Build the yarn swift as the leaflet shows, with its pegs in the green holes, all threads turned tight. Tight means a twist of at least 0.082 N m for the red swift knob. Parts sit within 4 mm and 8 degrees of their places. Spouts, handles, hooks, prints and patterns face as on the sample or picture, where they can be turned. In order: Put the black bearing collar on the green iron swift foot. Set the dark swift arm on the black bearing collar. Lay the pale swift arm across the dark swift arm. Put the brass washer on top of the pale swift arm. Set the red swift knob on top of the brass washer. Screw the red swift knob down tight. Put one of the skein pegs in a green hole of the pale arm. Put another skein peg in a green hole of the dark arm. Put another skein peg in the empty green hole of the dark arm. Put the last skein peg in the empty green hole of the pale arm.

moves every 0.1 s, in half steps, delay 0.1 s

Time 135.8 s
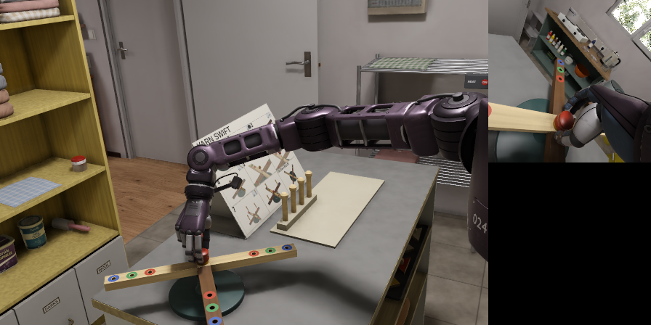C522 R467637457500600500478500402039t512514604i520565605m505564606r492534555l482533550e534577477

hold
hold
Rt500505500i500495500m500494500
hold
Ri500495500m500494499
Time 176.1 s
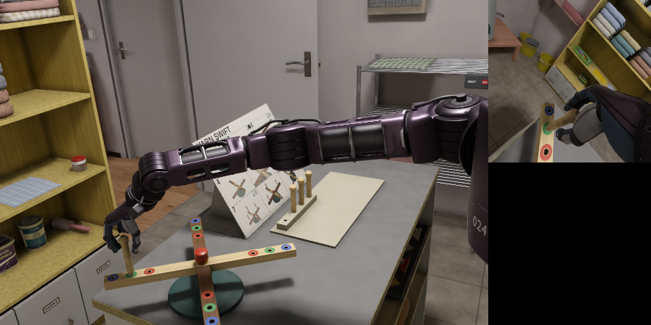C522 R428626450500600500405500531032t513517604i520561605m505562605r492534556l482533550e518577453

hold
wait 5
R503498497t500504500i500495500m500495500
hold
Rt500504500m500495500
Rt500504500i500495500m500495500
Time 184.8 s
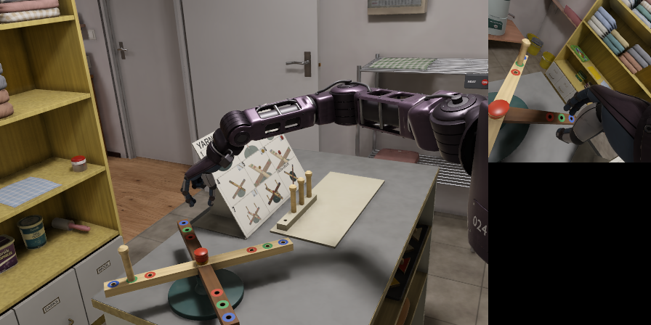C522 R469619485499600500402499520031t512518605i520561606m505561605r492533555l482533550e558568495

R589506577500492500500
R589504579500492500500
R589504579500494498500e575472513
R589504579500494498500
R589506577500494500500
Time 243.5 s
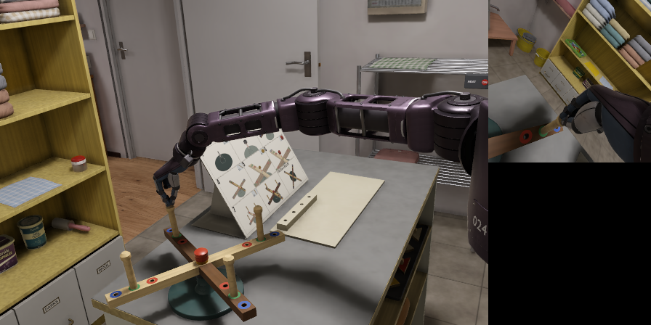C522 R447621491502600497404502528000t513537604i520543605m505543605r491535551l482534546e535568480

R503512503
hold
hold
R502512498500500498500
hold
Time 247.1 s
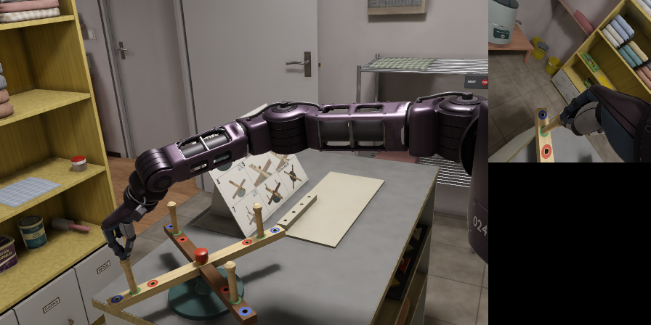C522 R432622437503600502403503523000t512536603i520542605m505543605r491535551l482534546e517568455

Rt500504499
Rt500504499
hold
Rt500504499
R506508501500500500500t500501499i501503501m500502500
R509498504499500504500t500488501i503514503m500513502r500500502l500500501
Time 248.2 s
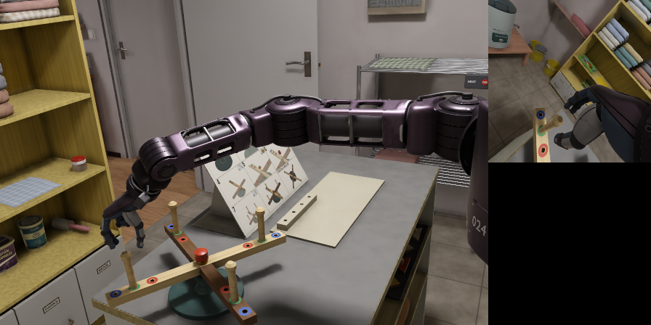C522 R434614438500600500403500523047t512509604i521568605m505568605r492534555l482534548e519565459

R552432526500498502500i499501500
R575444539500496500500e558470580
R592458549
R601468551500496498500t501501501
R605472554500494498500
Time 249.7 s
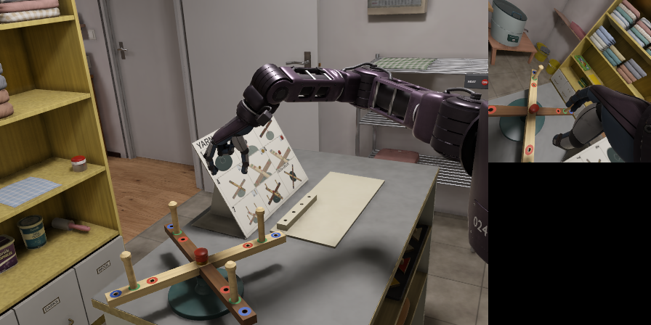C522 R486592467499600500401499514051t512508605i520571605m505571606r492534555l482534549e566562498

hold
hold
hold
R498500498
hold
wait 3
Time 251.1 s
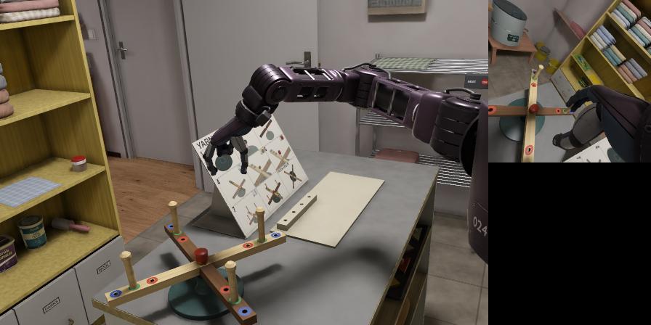C522 R486593467500600500401500514051t512508605i520571605m505571606r492534555l482534549e566562498

done
